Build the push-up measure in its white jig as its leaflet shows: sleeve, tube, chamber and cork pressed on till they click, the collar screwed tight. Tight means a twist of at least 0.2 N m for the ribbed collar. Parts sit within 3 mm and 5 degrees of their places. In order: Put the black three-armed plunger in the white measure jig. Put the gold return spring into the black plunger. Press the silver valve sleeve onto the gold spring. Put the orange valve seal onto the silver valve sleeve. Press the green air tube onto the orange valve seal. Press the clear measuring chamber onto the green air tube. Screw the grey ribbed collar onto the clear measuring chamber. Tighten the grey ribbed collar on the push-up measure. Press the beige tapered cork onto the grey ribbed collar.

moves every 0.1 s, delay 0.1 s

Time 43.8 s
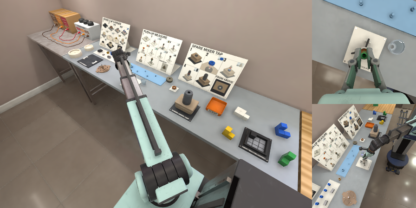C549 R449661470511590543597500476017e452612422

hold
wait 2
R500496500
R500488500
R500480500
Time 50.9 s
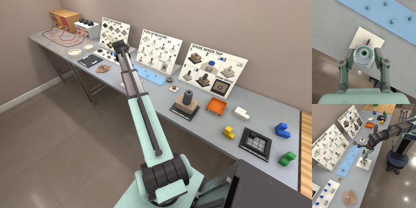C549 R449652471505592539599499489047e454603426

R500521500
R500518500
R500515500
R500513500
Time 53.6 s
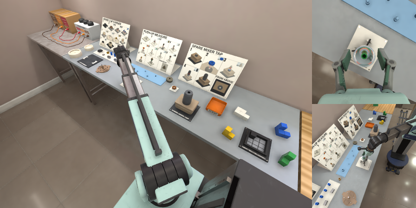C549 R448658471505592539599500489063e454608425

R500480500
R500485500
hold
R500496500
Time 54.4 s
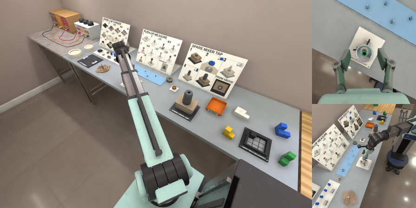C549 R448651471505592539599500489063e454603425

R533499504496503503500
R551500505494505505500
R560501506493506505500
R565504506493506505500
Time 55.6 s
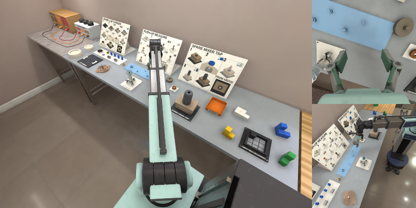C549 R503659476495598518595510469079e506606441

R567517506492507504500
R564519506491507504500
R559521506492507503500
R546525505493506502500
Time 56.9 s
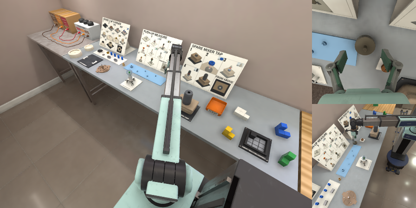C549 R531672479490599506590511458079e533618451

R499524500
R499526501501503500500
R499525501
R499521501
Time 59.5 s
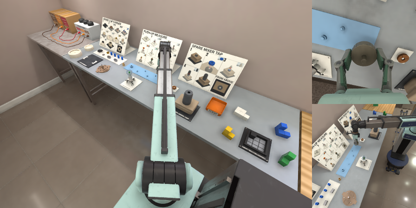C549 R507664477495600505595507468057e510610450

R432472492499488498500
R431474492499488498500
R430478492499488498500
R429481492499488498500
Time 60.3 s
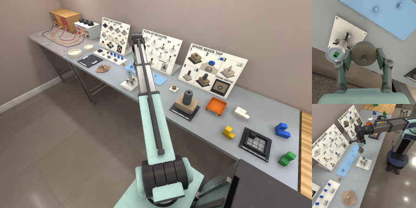C549 R464651473499600501600501494057e470598448

R447495494499491499500
R459502495499494499500
R475504497
hold
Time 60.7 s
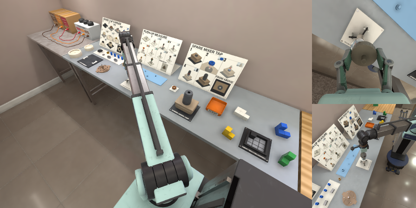C549 R450650471501600500600499502057e457598447

hold
R498501500
hold
hold
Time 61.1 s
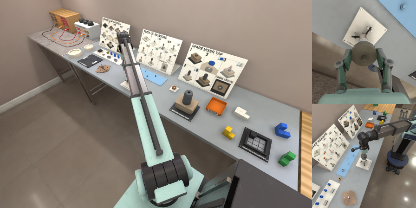C549 R448651471501600500600499502057e455598447

R500503500
R500505500501500501500
R500508500
R500508500
R500508500
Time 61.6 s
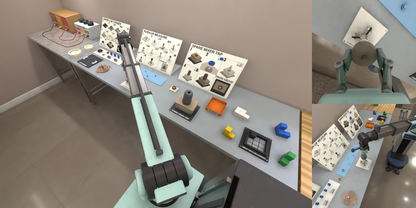C549 R448652471500600500600500502057e456600447

R500507500
R500505500
hold
hold
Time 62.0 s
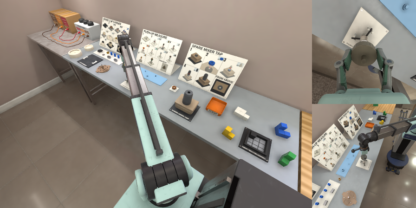C549 R448654471500600501600500502057e456601447

R499502500500513500500
R500502500500528500500
R500502500500547501500
R500503501500561501500
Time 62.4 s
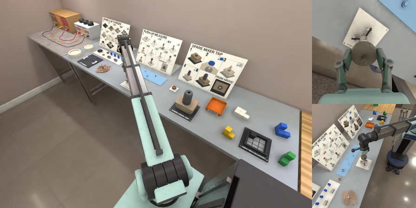C549 R448654471500600501599500486057e456601447

R499503501500569501500
R499503501500573501500
R499503501500575501500
R499503501501576501500
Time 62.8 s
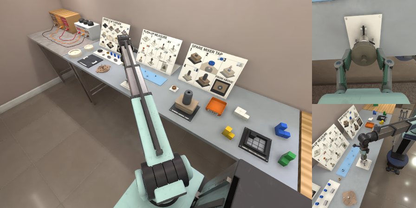C549 R449654471501600501566500424057e456601447

R499503501501576501500
R499503501501576501500
R499503502501576501500
R499503502501576501500
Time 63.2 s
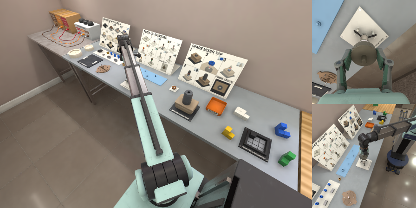C549 R448654471500600500491500400057e456601447

R499503502501576501500
R500503501501576501500
R500503501501576501500
R500503501500576501500
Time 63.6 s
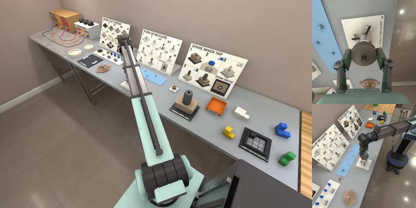C549 R448654471500600501422500438057e456601447

R500503501500576501500
R499503501500576501500
R499503501500576501500
R499503501500576501500
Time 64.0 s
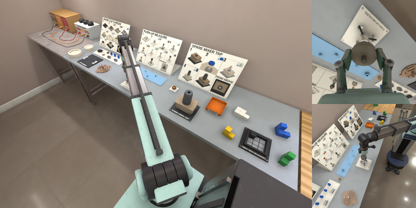C549 R448655471500600501401500514057e455601447

R499503501500576502500
R499503501501576502500
R499503501501576502500
R499503502501576501500
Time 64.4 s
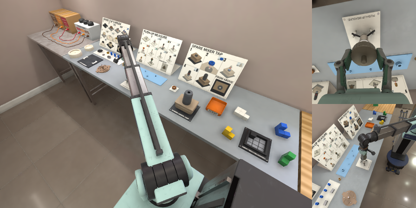C549 R448655471501600500441500581057e455601447

R500503502501575501500
R500502502501575501500
R500502502501576501500
R500502502501575501500
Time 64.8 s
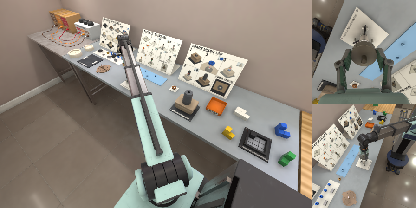C549 R448655471500600500517500599057e456602447

R500502501501567500500
R500502501501556500500
R500502501501538500500
hold
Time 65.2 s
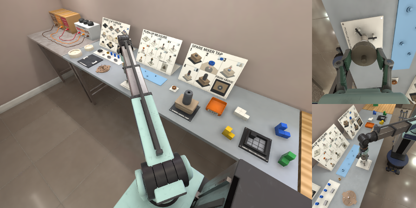C549 R448655471500600500576500565057e456602447

hold
hold
hold
hold
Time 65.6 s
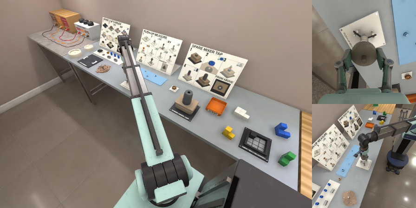C549 R448655471500600501583500555057e456602447

R500500500500500500500
hold
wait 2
R500500500500500500513
hold
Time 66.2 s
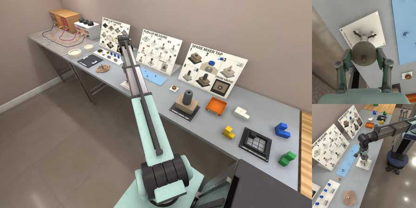C549 R448655471500600501583500555057e456602447

hold
hold
R500500500500499500500
R500501501500490500500
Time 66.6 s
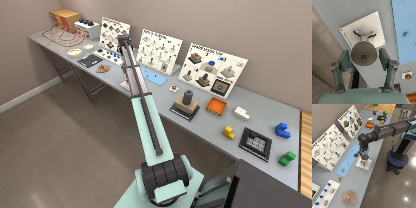C549 R448655471500600501583500555070e456602447

R500502501501477500500
R500502501501460499500
R500501500501445499500
R500501500500435499500
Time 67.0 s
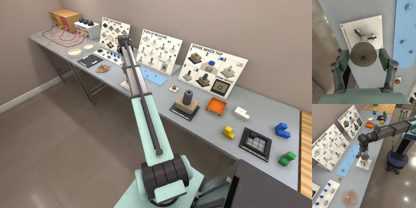C549 R448655471500600501560499580070e456602447

R500500500500430499500
R500500500500428499500
R500500500500428499500
R500500500500428499500
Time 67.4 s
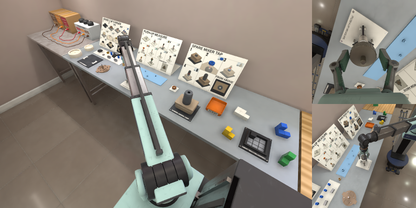C549 R448655471500600501488499599070e456602447

R500500500500428499500
R500500500500427499500
R500500500500427499500
R500500500500427499500
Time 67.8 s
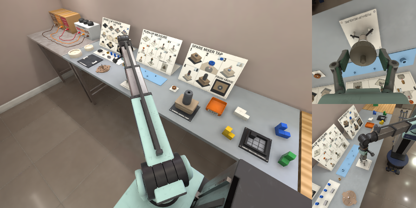C549 R448655471500600501422499562070e456602447

R500500500500428499500
R500500500500428499500
R500500500500428499500
R500500500500427499500
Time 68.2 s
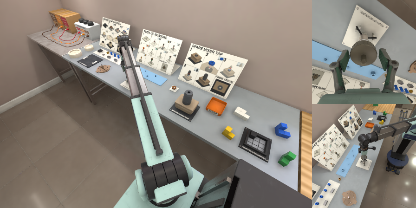C549 R448655471500600501401500490070e456602447

R500500500500427499500
R500500500500427499500
R500500500500428499500
R500500500500428499500
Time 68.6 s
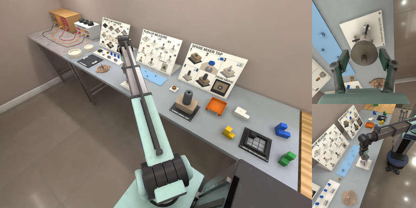C549 R448655471500600501437501423070e456602447

R500500500500428499500
R500500500500427499500
R500500500500428499500
R500500500500434499500
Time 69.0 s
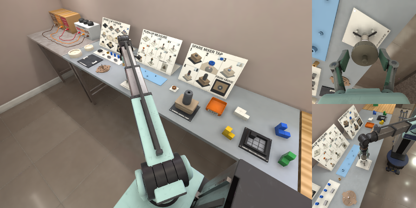C549 R448655471500600501509501400070e456602447

R500500500500444500500
R500500500500461500500
R500500500500478500500
R500500500500490500500
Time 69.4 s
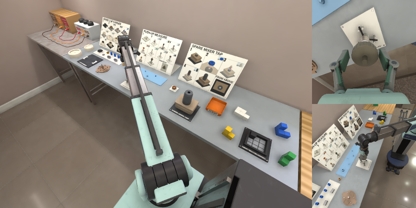C549 R448655471500600501555501417070e456602447

hold
hold
hold
R500500500500500500479
hold
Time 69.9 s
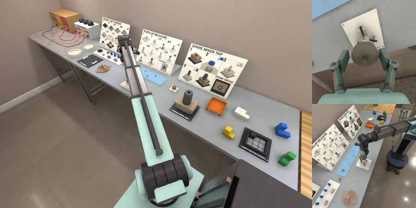C549 R448655471500600501558501419070e456602447

hold
hold
hold
hold
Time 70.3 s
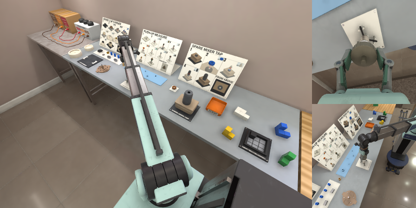C549 R448655471500600501558501419057e456602447

R500500500500501500500
R500500500500511500490
R500501500500525500500
R500501500500543500500
R500501500500557501500
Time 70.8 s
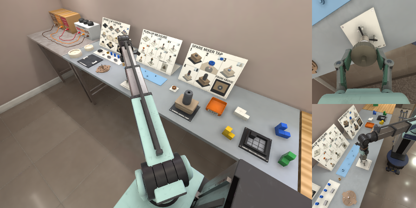C549 R448655471500600501540501408057e456602447

R499501500500567501500
R499501500500572501500
R499501500500574501500
R500501500500575501500
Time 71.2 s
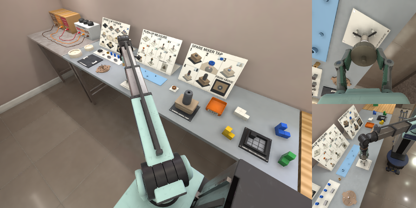C549 R448655471500600501468501405057e455602446

R500501500500575502500
R500501500500576502500
R499501500499576502500
R499501500499576502500
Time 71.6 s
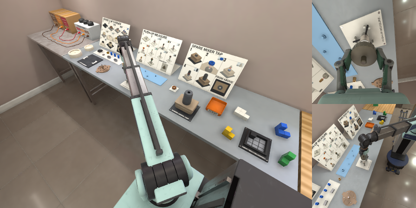C549 R449655471501600502409501458057e456602446

R499501500500575502500
R498501500500575502500
R498501501501575503500
R498501501501575503500
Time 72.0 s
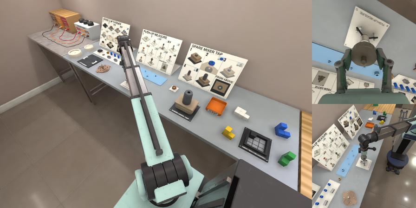C549 R449656471502600500407502536057e455602447

R498501502501575503500
R499501502502575502500
R499501502502576502500
R499501502502576502500
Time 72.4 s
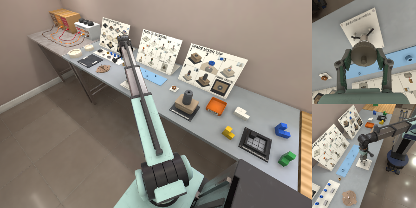C549 R448656470501600499461501592057e455602447

R499501502502576501500
R500501502502575501500
R500500500500493500500
hold
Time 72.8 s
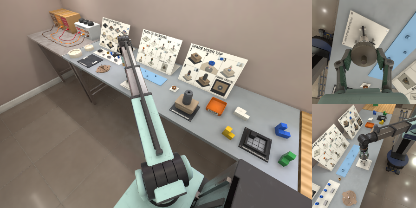C549 R448656471500600500528500596058e456602447

hold
hold
hold
hold
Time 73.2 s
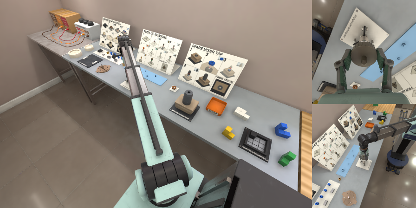C549 R448656470500600499496500600057e456602447

hold
R500500500499511499500
R500500500499523499500
R500500500500535499500
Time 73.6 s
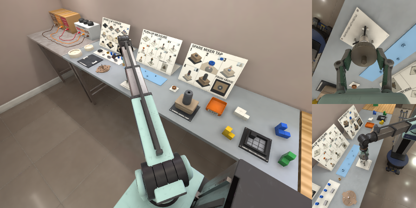C549 R448656471500600499503501600057e456602447

R500500499500541500500
R500500499500542500500
R500500500499539500500
R500500500499533500500
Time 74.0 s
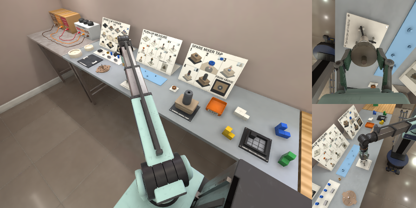C549 R448656470500600500542500591058e456602447

R500500500499525500500
R500500500500516500500
hold
hold
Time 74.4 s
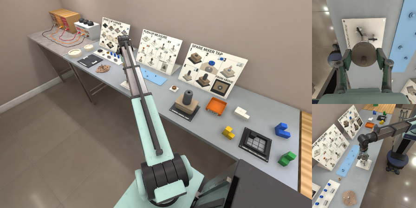C549 R448656471500600499560501580057e456602447

hold
hold
R500500500500500500516
hold
hold
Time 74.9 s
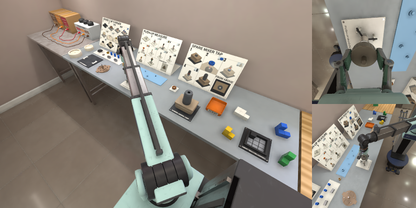C549 R448656471500600499561501579058e456602447

hold
hold
hold
R500498500
R500490500
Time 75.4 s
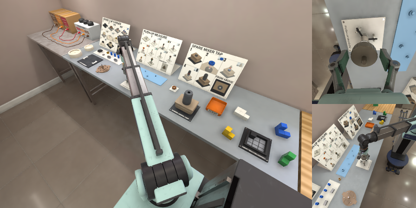C549 R448656471500600499561501579073e456602447

R500481500
R500473500
R500471500
R500478500
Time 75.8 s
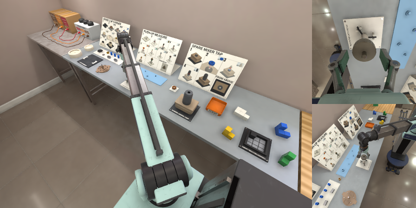C549 R448649471500600499561501579073e456596447

hold
hold
hold
hold
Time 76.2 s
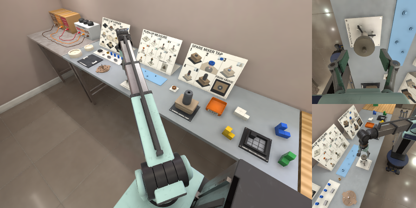C549 R448646471500600499561501579073e456594447

R489502513502501502471
R478504527504501504500
R466507542506502507500
R460509551508503508500
R457509556509503509500
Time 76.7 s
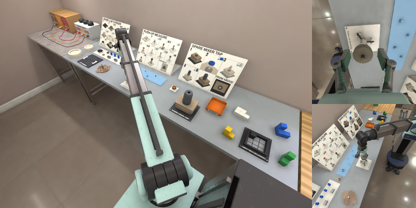C549 R442647479496600503562500578044e451595455

R456510558509503509500
R461514560509503510500
R468519563509503510500
R479524565509503510500
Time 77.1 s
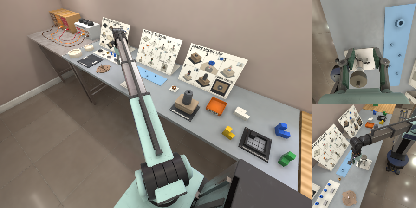C549 R429651497486598513565499576044e444599468

R488528566509503510500
R494531566509503510500
R498533566510503511500
R499534563509503510500
